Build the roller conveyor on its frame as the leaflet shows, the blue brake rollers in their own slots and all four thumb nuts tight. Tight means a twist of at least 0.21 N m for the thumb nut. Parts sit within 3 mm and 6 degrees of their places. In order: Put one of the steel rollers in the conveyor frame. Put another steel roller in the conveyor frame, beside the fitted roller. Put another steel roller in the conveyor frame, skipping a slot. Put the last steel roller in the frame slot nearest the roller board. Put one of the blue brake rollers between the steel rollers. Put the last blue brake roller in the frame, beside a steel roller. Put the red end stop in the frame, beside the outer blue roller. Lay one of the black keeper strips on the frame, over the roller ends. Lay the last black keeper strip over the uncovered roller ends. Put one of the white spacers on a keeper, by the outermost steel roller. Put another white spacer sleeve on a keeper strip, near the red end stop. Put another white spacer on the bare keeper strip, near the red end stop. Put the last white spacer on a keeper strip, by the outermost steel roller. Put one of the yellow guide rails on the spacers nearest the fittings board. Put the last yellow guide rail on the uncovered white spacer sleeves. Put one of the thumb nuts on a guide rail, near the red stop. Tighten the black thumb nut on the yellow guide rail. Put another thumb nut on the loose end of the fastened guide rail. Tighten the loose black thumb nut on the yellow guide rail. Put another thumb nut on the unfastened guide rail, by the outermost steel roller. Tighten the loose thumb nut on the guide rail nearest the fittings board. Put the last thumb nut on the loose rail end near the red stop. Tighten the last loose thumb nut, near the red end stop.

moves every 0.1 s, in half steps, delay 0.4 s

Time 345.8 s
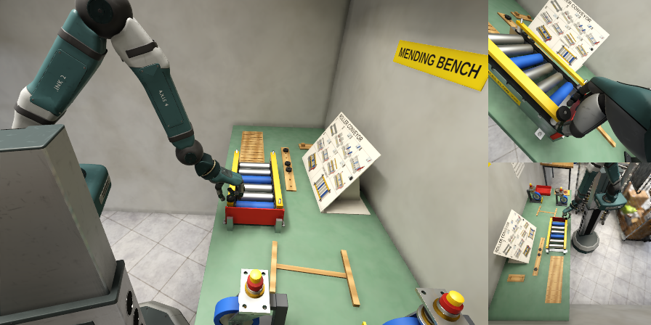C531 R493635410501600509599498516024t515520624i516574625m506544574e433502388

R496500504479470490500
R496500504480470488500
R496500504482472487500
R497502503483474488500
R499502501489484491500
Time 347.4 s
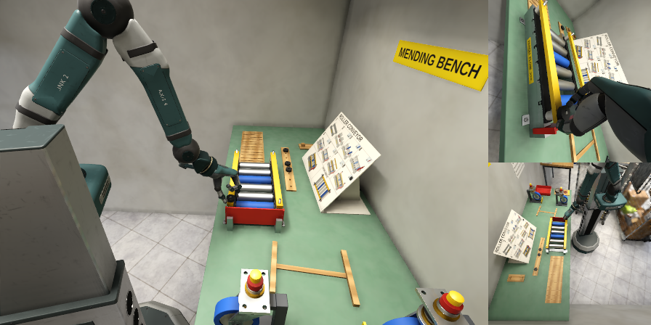C531 R492635411522596480577496563018t515524624i516571625m506544574e432502391

R503500497517526512500t501510498i501491498m500500498
R503500497520528512500t502519494i503482494m500500497
R503498497518528510500t503525491i504476491m500500497
R503498497518528510500i503478492m500500497
R503498497518528508500t504524492i502477492m500500497
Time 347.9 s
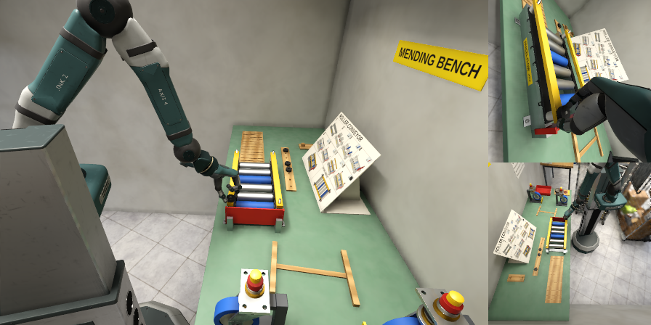C531 R492635411517597483582496557014t515526624i515567625m507544574e432501390

R503498497518528508500m500500497
R502500496520528506500t506525491m500500497
R500500494518528505500
R500500494518526505500t508525491m500500497
R500500494520526503500
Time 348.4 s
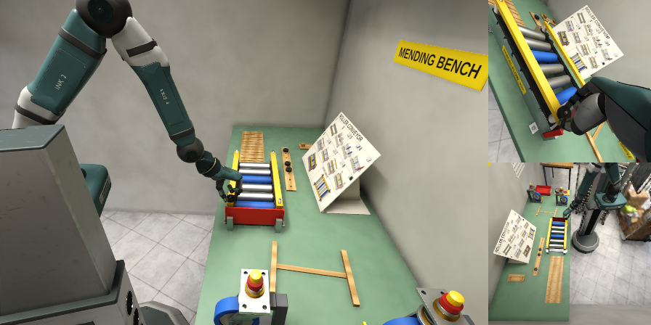C531 R493635411504600497594497535011t512529624i517565625m507544570e432501389

R500500494521528502500m500500497
R500500494521528502500
R500500494521528502500
R500502494521526499500t509525491m500501499
R497502494521526499500
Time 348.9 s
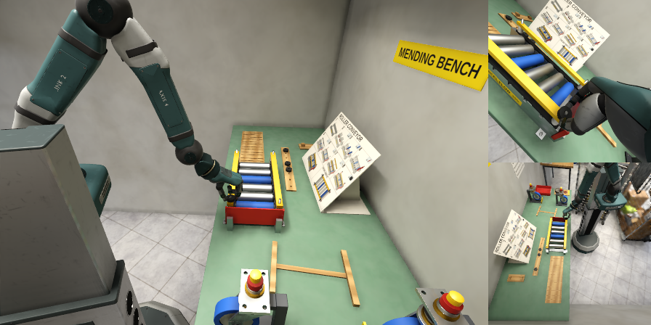C531 R493635411501599511599498513011t512529624i516565625m507544566e433502388

R497502494523526498500
R497502494524526496500
R497502494523524495500t511524491
R499502496514516498500
hold
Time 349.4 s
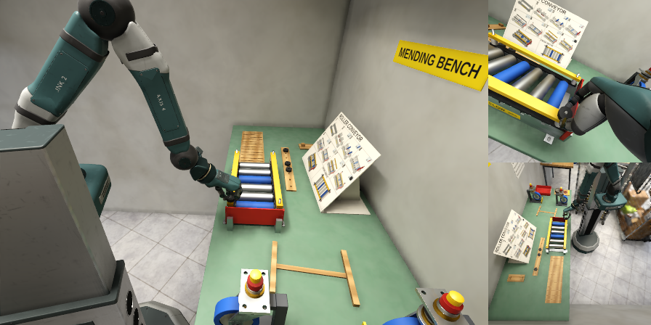C531 R492635411505595530599498489011t511529624i516565625m507544563e434502387

hold
hold
hold
Rt506512497i501488497
Rt499500500i500499500
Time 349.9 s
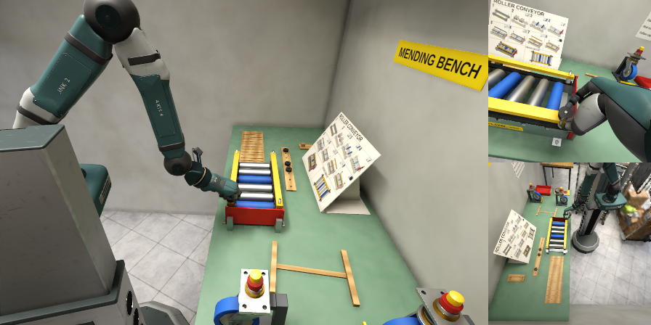C531 R492635410514589544596499471011t511530623i516566625m507545563e436504387

Rt500498500i500502500
Rt500496500i500504500
Rt502489500i500510500m500499503
Rt504487501i500511500m500500506
Rt503492501i500506500m500500506
Rm500500506
Rt501500500m500499505
Rm500499504
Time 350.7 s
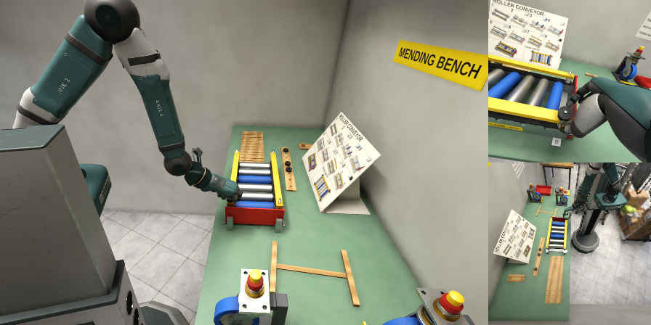C531 R492635410514589544596500471019t511524624i516571626m507544564e436504387

hold
hold
R503498500489490503500t501503500i500496500
R504498502479478504500t501512498i501488498m500500498
R503498503473472504500t501505499i500495499m499500500
R501500504473472504500t501513498i501488498m500500498
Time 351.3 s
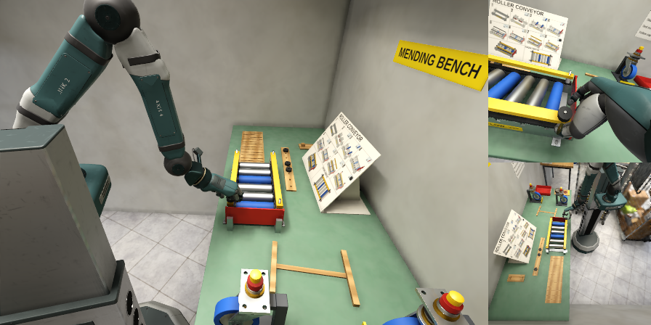C531 R492635410514589544596500471029t515516624i516578626m507543574e436504387

R503498506474472502500t499496501i499505501m500500502
R501498504476470501500
R501498504476470498500t499493501i499508501
R501498504476470498500i500503500
R500500506477470497500t500499500
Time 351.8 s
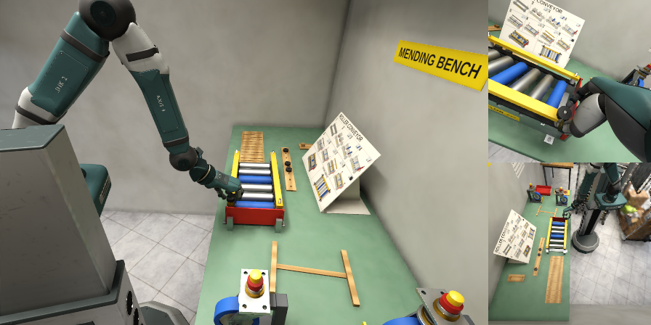C531 R493635410505595530599498489016t516525623i516568624m506543573e434502387

R500500506479470495500
R500500506479470495500
R498498504478470494500
R497500503479468492500
R496500504479470490500
